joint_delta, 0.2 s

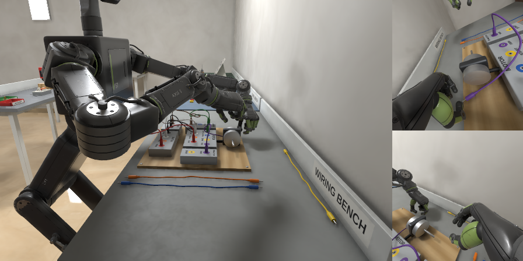R joints 62 51 -67 121 43 -48 70, 495 -63 180, 14 52 -85, 94 19 28, 23, tips 15 28 125, 24 65 125, 7 66 125, -10 40 66, -22 39 59. L joints 68 34 -73 53 110 -68 -58, 573 200 29, -16 -7 -99, -36 93 -1, 11, tips 17 -28 107, 18 -66 108, 6 -43 75, -10 -40 66, -21 -39 59. Torso joints 415. Base. Camera 429 -852 407, -6 94 -33, 100 7 0

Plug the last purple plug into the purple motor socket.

R483457526493444435604499t500500500i500500500m500500500r500500500l500500500 L500499500498500499499499t500500499i500500500m500500500r500499500l500499500 B500500500
